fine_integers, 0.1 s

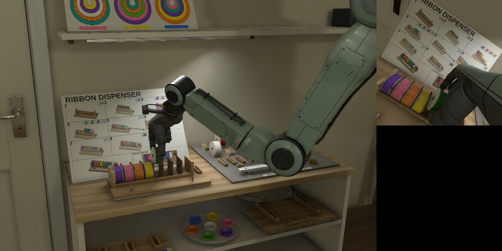R 663 174 100, 3 8 -100, 95 -32 0, 34, tips 20 19 149, 20 91 150, 8 54 76, -14 51 68. Base. Camera -320 851 542, 74 -61 -28, -64 -77 0
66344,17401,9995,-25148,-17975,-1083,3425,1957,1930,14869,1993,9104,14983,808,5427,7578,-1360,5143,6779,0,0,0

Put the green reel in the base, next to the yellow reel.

66434,17656,9087,-25436,-18183,-416,1880,2032,3210,14648,2144,7833,14790,811,5344,7643,-1355,5058,6834,-1,1,-6
